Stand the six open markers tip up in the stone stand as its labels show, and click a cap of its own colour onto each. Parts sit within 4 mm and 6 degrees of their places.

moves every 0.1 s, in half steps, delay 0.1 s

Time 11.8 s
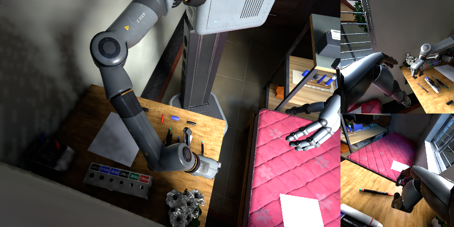C560 R531676294502596526594507466009t517529607i526564609m506544575r487540566e459587346 L590625309437577509534518592096t517513622i529394623m506393625r482393621e679573397

R509562534
R504542512
R499530502
R500528500
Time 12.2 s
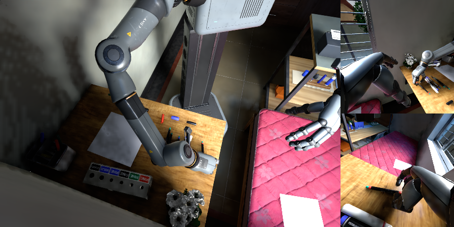C560 R533688300502596527594507466009t517529607i526564609m506544575r487540566e460593347 L590625309437577509534518592096t517513622i529394623m506393625r482393621e679573397

R500524500
R502518501499498502500
hold
R496516502t499500501i500502502
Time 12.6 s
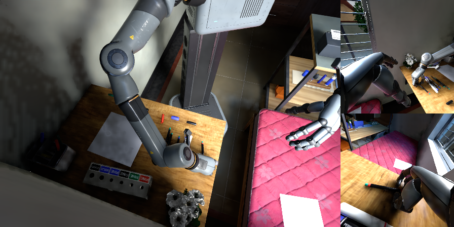C560 R533691300502597526594507466008t518529606i525562607m506544575r487540566e462596347 L590625309437577509534518592096t517513622i529394623m506393625r482393621e679573397

Rt500501501i500501502 L500502496500500500500
R496516502t500503500i500499501m500500498r500500498
Rt500505499i500497500m500500497r500500497
R496510502t500504500
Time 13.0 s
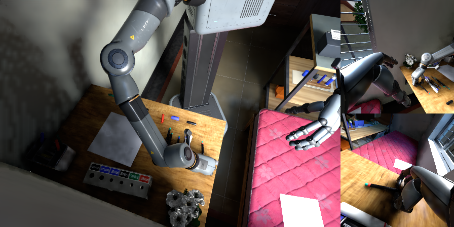C560 R533691300502597526594507466007t518530606i525562607m506544575r487540566e462596347 L590625309437577508534518592096t517513622i529394623m506393625r482393621e679573397

R494504501m500500497r500500497
R494502501m500500497r500500497
Rm500500497
Rt500501500i500499501m500500497r500500497
